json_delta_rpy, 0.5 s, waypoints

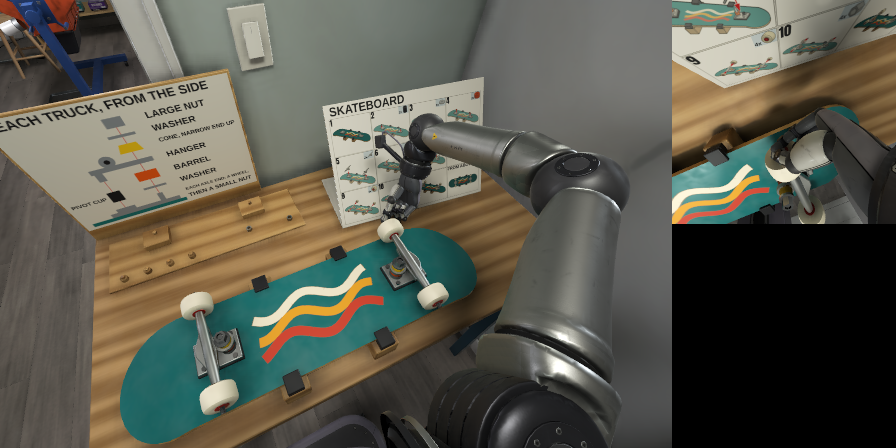R 458 -310 108, -31 81 -49, -1 -52 -85, 0, tips 9 32 103, 16 35 101, 6 37 55, -8 34 50. Base. Head -25 52. Camera 120 -32 635, 56 -26 -79, -42 -91 0

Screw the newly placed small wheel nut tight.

{"arm": {"position": {"x": -1.7, "y": -1.9, "z": -3.9}, "rotation": {"roll": 4.5, "pitch": 0.2, "yaw": 0.5}, "thumb": {"thumb_x": 3.8, "thumb_y": -1.0, "thumb_z": -0.4}, "index": {"index_x": -2.1, "index_y": 10.8, "index_z": 2.9}, "middle": {"middle_x": 0.0, "middle_y": 0.0, "middle_z": 2.5}, "ring": {"ring_x": 0.0, "ring_y": -0.1, "ring_z": 1.8}}}
